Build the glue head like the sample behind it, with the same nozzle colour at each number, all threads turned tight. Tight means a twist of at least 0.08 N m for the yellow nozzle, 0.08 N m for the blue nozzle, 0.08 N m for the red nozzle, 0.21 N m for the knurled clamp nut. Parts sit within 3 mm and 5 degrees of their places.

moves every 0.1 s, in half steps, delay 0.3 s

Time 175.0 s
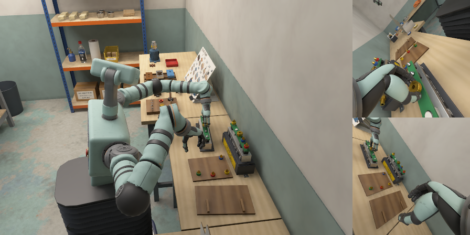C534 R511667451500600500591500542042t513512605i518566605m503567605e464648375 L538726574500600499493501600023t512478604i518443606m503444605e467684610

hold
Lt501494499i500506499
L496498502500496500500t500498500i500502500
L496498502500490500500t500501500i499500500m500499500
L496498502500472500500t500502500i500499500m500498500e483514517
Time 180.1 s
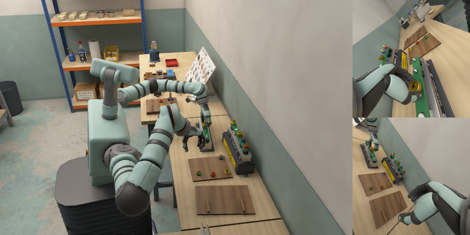C534 R511667451500600500591500542042t513512605i518566605m503567605e464648375 L537727575500600500465500594022t513478604i518442605m504444605e460685616

L497496499502520499500t500490497i499508498
Lt500491498i499507498m500502499
Lt499495499i500504499m500501500
Lt500496499
L497496499500496500500t500498500i500501500m500501500
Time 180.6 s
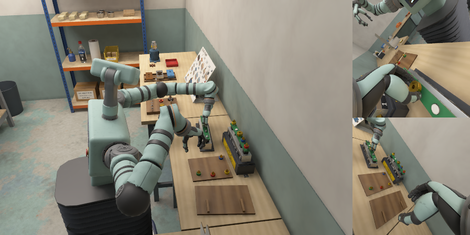C534 R511667451500600500591500542042t513512605i518566605m503567605e464648375 L538727574500600499519501598023t513479604i518443606m504444605e473685604

L496496500500490500500t500500499i499500500m500500499
L496498502500474500500t500501500i500499500m500499500
L498498501500454500500t500501500i500498500m500498500
L496496502500432500500t500502500i500497500m500497500e454498548
L496496502500416500500t500505500i500494500m500494500
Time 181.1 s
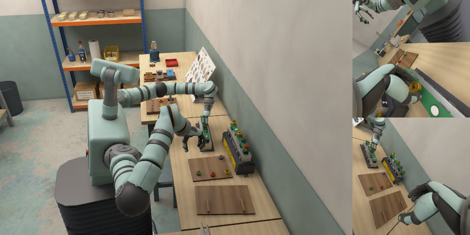C534 R511667451500600500591500542042t513512605i518566605m503567605e464648375 L537726574500600500513500599026t513480604i517442606m503443605e472685605

L496498502500410500500t500504500
L498498501499408498500i500497499m500496500
L497496499499408498500
L497496499499410498500i500501500
L497496499500410500500
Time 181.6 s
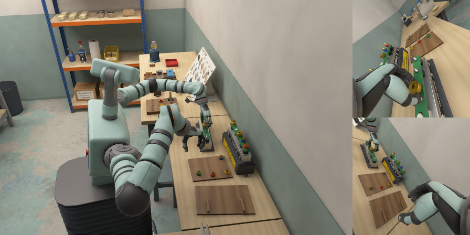C534 R511667451500600500591500542042t513512605i518566605m503567605e464648375 L537727575499600501444499583036t513485604i518435606m503437605e459684617

L497498499498410501500
L498498501499408498500
L500496500499408498500
L499496498500408500500
L498496501500408500500
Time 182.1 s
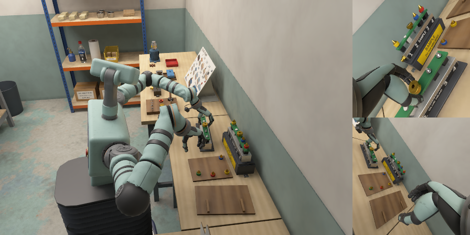C534 R511667451500600500591500542042t513512605i518566605m503567605e464648375 L537727574499600500401499512037t513485604i518436606m503436605e454676621

L498496501502416499500
L499496498503426501500
L497496499501440502500
L498496501501456502500
L498496501501474502500
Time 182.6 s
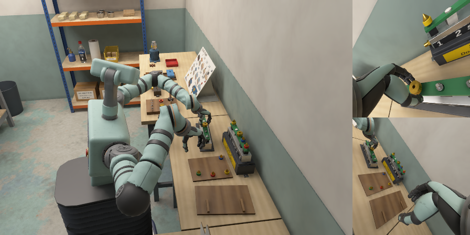C534 R511667451500600500591500542042t513512605i518566605m503567605e464648375 L537727574501600500424500435037t513485604i518436606m503436605e465672613

L497496499500486500500
L496498502
hold
hold
hold
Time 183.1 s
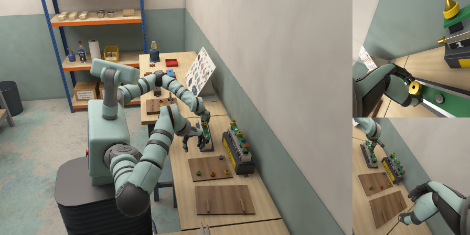C534 R511667451500600500591500542042t513512605i518566605m503567605e464648375 L537726574500600500447500415037t513485604i518436606m503436605e471669606

Lt500495500i500506500m500505500
hold
L498498501500502500500t500495500i500506500
Lt500496500i500504500m500505500
L497498499500502500500t500498499i500503499m500501500
L496496500500504500500t501492498i500507498m500502499
L496496502500512500500t501485496i500511497m500503499
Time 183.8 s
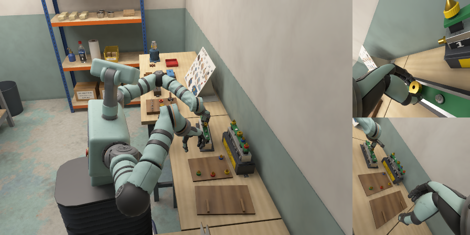C534 R511667451500600500591500542042t513512605i518566605m503567605e464648375 L537727574500600500446500416028t513481605i518441606m503440605e471669606

L498498501500526500500t501484496i499512497
L498498501500556500500t501484496i499513496m500504499
L498498501500584500500t501484496i499513496m500504499e449522548
L496498502499596498500i500514496
L496498502497600499500
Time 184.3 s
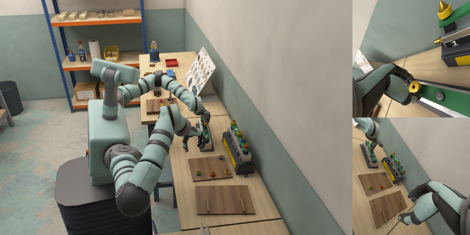C534 R511667451500600500591500542042t513512605i518566605m503567605e464648375 L537727574500600500438500422023t513478604i518443605m503444604e470670608

L498498501500602500500
L498498501499600498500t502486496i499513497
L498498501497600499500t502487496i499512497m500502499
L498498501498600501500t502488497i499511497
L498496501498600501500t501490497i499511497
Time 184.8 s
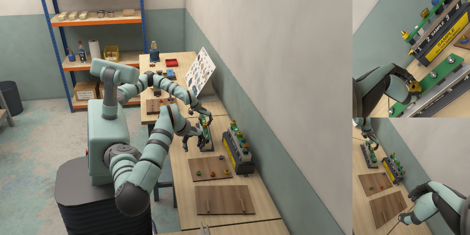C534 R511667451500600500591500542042t513512605i518566605m503567605e464647375 L537727574499600501400499499021t512478604i518443605m503445604e456675620

L497496499497600499500t501491498m501502500
L497498499497600499500
L497496499500600500500i499512497
L497496499500600500500m500502499
L496498500500594500500
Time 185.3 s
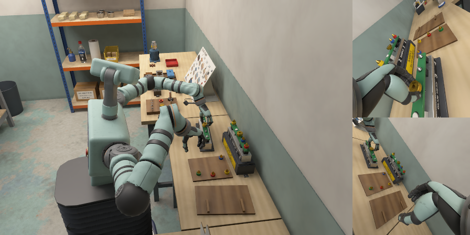C534 R511667451500600500591500542042t513512605i518566605m503567605e464648375 L538727575500600500440500580022t513478604i518442606m503444604e457682619

L496496500502558499500t501491498i500509498
L496496502502520499500i500510497
Lt501491498m500501500
hold
Lt501493498i499507498
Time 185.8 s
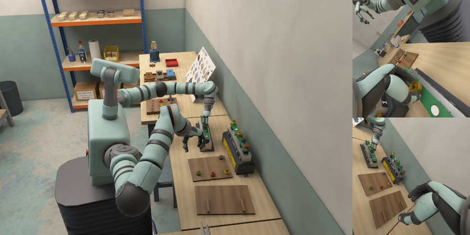C534 R511667450500600500591500542042t513512605i518566605m503567605e464647375 L538727574500600499518501598022t513478604i518443606m503444604e473685604

L496496502500496500500t500498500i500503500m500501500
L496496502500490500500t500501500i500499500m500500499
L496496502500472500500t500501500i500499500m500499500
L496498502500452500500t500502500i500498500m500498500
L496498502500432500500t501503500i500498500m500497500e452498549
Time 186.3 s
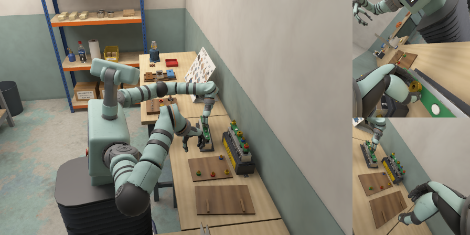C534 R511667451500600500591500542042t513512605i518566605m503567605e464647375 L538727574500600499518501598023t513479604i518442606m503444605e473685604

L496496502500416500500t501506500i500494500m500494500
L496498500500410500500t500505500
L497496499499408498500t500503500i500497499m500496500
L497498499499408498500
L497496499499410498500
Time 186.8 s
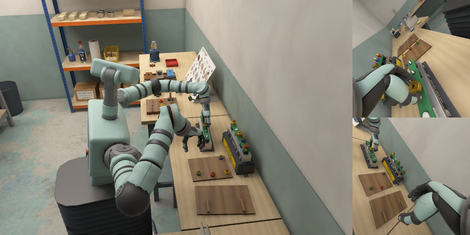C534 R511667451500600500591500542042t513512605i518566605m503567605e464648375 L537727575500600500468499595030t513482604i518438606m503440605e462684615

L497496499500410500500
L497498499500410500500
L498496501499408498500
L500496500499408498500
L500496500500408500500
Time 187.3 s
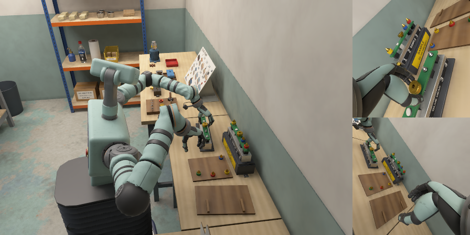C534 R511667451500600500591500542042t513512605i518566605m503567605e464648375 L537727574499600501407499536037t513485604i518436605m503437605e453675621

L500496500500408500500
L500496500502416499500
L497496499503426501500
L497496499501440502500
L498496501500456500500
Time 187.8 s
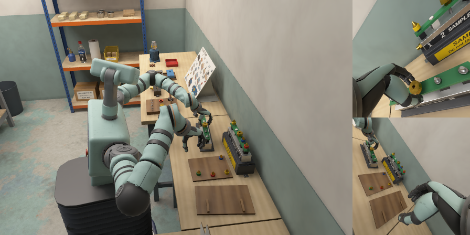C534 R511667451500600500591500542042t513512605i518566605m503567605e464648375 L537727575500600499412500453037t513485604i518436605m503436605e462672615

L496496502500474500500
L496498500501486502500
hold
hold
Lt500497500i500502500m500502500
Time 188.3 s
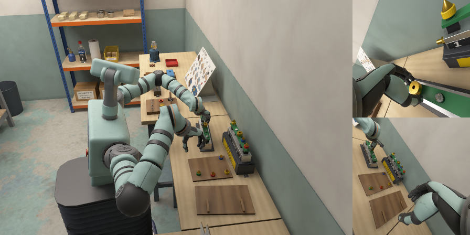C534 R511667451500600500591500542042t513512605i518566605m503567605e464648375 L537727574500600500445500417037t513485604i518436605m503436605e471668606

Lt500494500i500504500m500504500
L498496501500502500500
Lt500495500i500504500m500504500
L498498501499504498500t500501500i500504500m500504500
L498498501499506498500
L496498502500512500500t500499499i500499500m500499500
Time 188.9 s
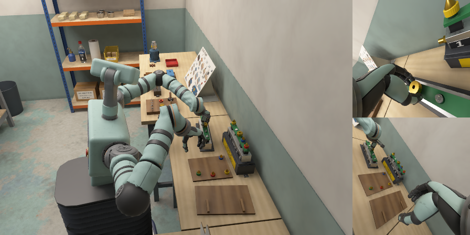C534 R511667451500600500591500542042t513512605i518566605m503567605e464648375 L537727574500600500447500415030t513481604i518439605m503440605e472668606

L496498502500524500500t501492499i499502500m501500500
L498496501500554500500t501486497i499506499m501502499
L498496501500584500500e449520548
L497498504500598500500t500487497i500507498m500503499
L497498504499600498500t500486496i500508498m500503499
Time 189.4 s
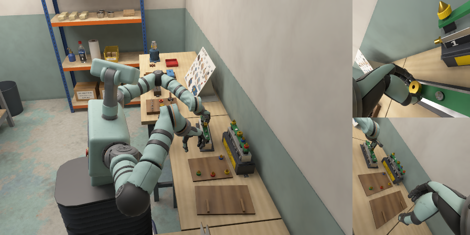C534 R511667451500600500591500542042t513512605i518566605m503567605e464648375 L537727574500600500438500422026t513480604i518441605m503442605e470669608

L499496503497600499500t499485496i500510497m500504499
L499496503497600499500
L498496501499602498500t498485496i500512497m500505499
L500496500499600498500
L500496500497600499500
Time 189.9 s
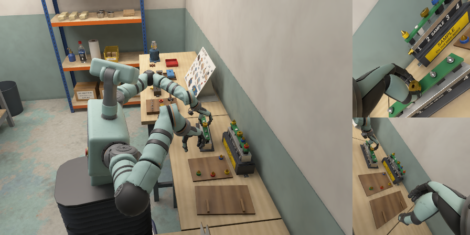C534 R511667451500600500591500542042t513512605i518566605m503567605e464647375 L537727574499600500400499498022t515477604i517441605m504443604e456674620

L499496498499602498500t494485495i500513497
L496496497499602498500t492486495i501512497m501502499
L496496495500602500500t490487496i501511498
L497496499502602499500t488489496i500511497
L500496500502596499500m501504499
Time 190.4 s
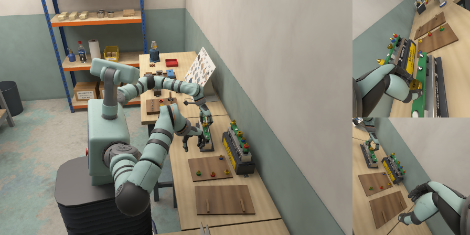C534 R511667451500600500591500542042t513512605i518566605m503567605e464647375 L538727575500600500439500580020t520476604i516440605m503446604e457681619

L503496501500562500500t487491497i500508498m501506498
Lt494491498m500506499
Lt494492498m500505499
Lt493493498
Lt492496499i499503499m500504499
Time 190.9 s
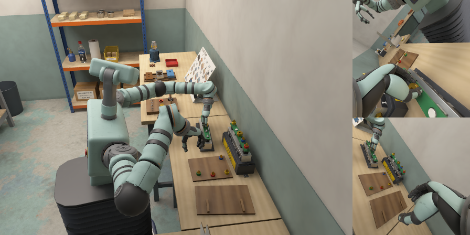C534 R511667451500600500591500542042t513512605i518566605m503567605e464647375 L537727574500600499517501598016t520472603i518446604m504443605e472684605

L500498500500500500500t491498500i499502500m500503499
hold
hold
hold
L504496500503496501500t494498499
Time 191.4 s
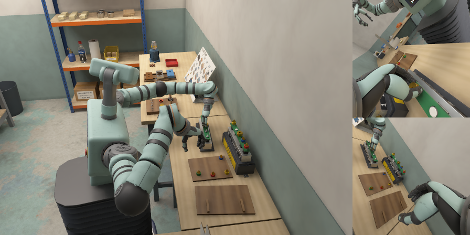C534 R511667451500600500591500542042t513512605i518566605m503567605e464647375 L537727574500600498519502598016t522472603i518445605m503443605e473684604

L506496499504490500500t493501499i500501499m500502499
L506496499504474498500t492507501i500496500m500497500
L504496500502452499500t492512501i500492500m500494500
L501496502502430499500t491512501i500492500m500493500
L498498501502420499500t493508500i500494500
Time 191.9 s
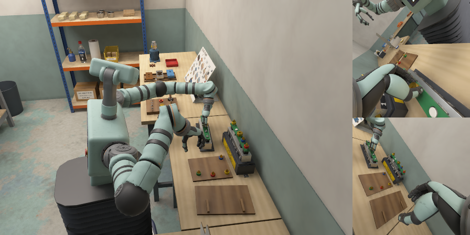C534 R511667451500600500591500542042t513512605i518566605m503567605e464647375 L537727574499600499516501599017t523473603i518445605m503443605e472684605

L496496500500432500500t497503500i500498500
L494496501500450500500
L496498500499468498500
L499498498499484498500
L500498500500494500500
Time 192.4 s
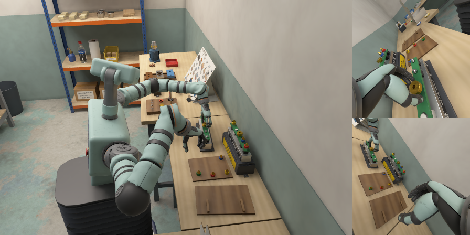C534 R511667451500600500591500542042t513512605i518566605m503567605e464647375 L538727574500600500458500591038t513486605i518436605m503436605e460684616

L498496501500498500500
hold
hold
Lt500496500i500502500m500503500
Lt500491500i500508500m500508500
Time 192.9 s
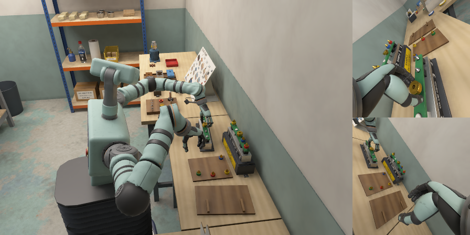C534 R511667451500600500591500542042t513512605i518566605m503567605e464647375 L538727574500600500444500583038t513486604i518436605m503436605e457683618

L498498501500502500500t500498500i500504500m500503500
Lt501491498i500505499m500502499
L497498499t502480494i500511497m501505498
Lt502477493i499513496m501507498
L497496499500502500500t502478493i499514496
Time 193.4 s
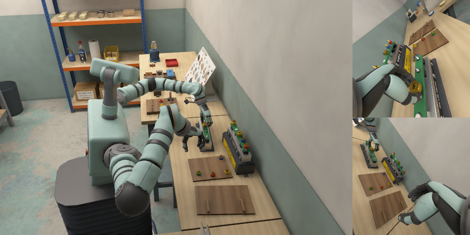C534 R511667451500600500591500542042t513512605i518566605m503567605e464647375 L538727574500600500445500583027t513481605i518441605m503441605e457683618

L499496498500504500500t503476491i499516495m500505498
L499496498500510500500
L499496498500518500500t504474490i499518494m500507498
L499496498500536500500t504471488i499520493m500508498e526500481
L499496498500552500500i500521493
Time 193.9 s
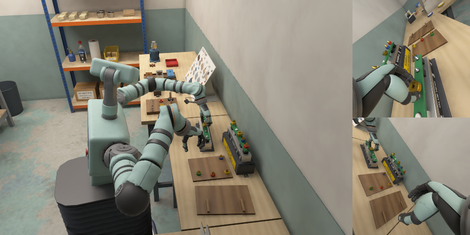C534 R511667451500600500591500542042t513512605i518566605m503567605e464647375 L537727575500600500446500584022t512477604i518442605m504443604e458683618

L499496498500560500500
L496496497500562500500t500472488
L496496495500562500500
L494496496502558499500t494473488i499522492
L492496497501536497500
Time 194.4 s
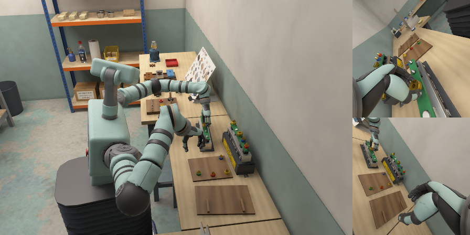C534 R511667451500600500591500542042t513512605i518566605m503567605e464648375 L538727575500600500480500598019t518476604i518442605m503446604e465684612

Lt490473488m501503499
L491496500500504500500
Lt489473488
Lt488473488
L496496500500500500500
